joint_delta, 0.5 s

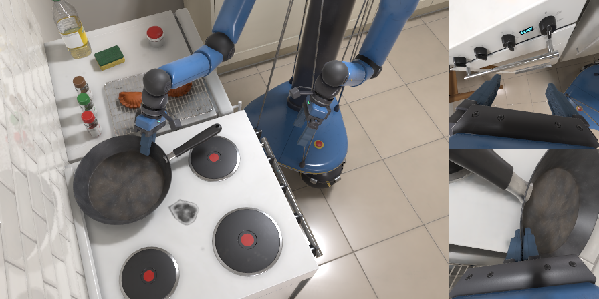R joints 10 38 81 4 -89 84, 737 -314 946, 52 -2 -86, 85 -4 52, 7. L joints -19 -1 133 0 -102 128, 462 85 904, 47 -16 -87, -84 -36 -39, 94. Torso joints 610. Camera 1190 164 2034, -44 -21 -87, -42 91 -1

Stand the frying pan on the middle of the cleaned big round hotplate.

R500489505501516500493 L500499500500500500500
